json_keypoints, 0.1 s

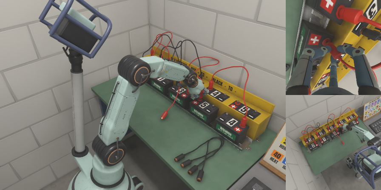R 596 24 151, 59 7 -80, 81 -4 59, 20, tips 0 -15 145, 16 10 145, -17 10 146. Base. Camera -265 -626 949, 45 65 -61, 80 -60 -5
{"arm": {"points": [525.3, 14.7, 247.6, 580.0, 24.5, 139.4, 612.4, 22.8, 163.1], "thumb": [0.0, -15.4, 144.7], "index": [16.0, 10.0, 144.8], "middle": [-17.2, 10.2, 145.7]}, "base": [0.0, 0.0, 0.000]}

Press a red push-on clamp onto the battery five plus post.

{"arm": {"points": [525.5, 14.7, 238.7, 586.0, 24.2, 134.8, 606.4, 23.1, 149.6], "thumb": [0.0, -4.8, 139.8], "index": [-13.6, 1.9, 126.9], "middle": [12.1, -2.1, 127.5]}, "base": [0.0, 0.1, 0.000]}
